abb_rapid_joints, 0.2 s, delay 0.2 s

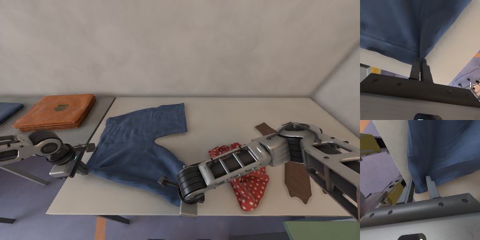R joints 61 19 -110 120 52 -81 25, 222 -29 815, 0 0 -100, 99 -11 0, 31. L joints 86 79 -123 109 75 -56 -46, 324 393 832, 0 0 -100, -99 -15 0, 5. Torso joints 471. Base. Head 0 46. Camera 121 0 1345, 70 0 -72, 0 -100 0
T_ROB_R: MoveAbsJ [61.3,18.8,-109.6,119.9,51.6,-81.3,25.4], vmax, fine, tool0;
T_ROB_R: g_MoveTo 31.2;
T_ROB_L: MoveAbsJ [85.8,79.4,-123.1,109.5,74.7,-55.6,-46.5], vmax, fine, tool0;
T_ROB_L: g_MoveTo 4.6;
Set_torso [470.6];
Set_base [0.0,0.0,0.0];
Set_head [0.1,45.9];

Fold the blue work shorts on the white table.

T_ROB_R: MoveAbsJ [61.1,18.7,-109.7,119.9,51.4,-81.3,25.5], vmax, fine, tool0;
T_ROB_R: g_MoveTo 23.2;
T_ROB_L: MoveAbsJ [85.8,79.4,-123.1,109.5,74.7,-55.6,-46.4], vmax, fine, tool0;
T_ROB_L: g_MoveTo 2.3;
Set_base [0.0,0.1,0.0];
